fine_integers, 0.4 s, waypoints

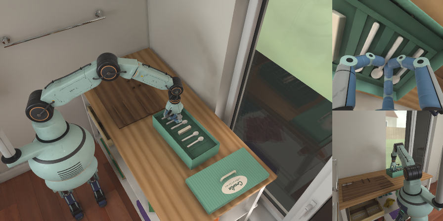R -242 -607 76, 0 1 -100, 100 4 0, 5, tips 0 -15 133, 6 6 133, -6 6 132. Base. Camera -1107 -31 1274, 58 -35 -73, -52 -85 0
-24169,-60749,7572,-21664,-22642,-152,474,0,-1486,13282,601,553,13256,-584,559,13211,0,0,0

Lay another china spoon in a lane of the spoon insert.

-24104,-60780,7631,-21665,-22638,-151,428,0,-1589,13279,701,654,13255,-687,659,13209,-83,-2,-1
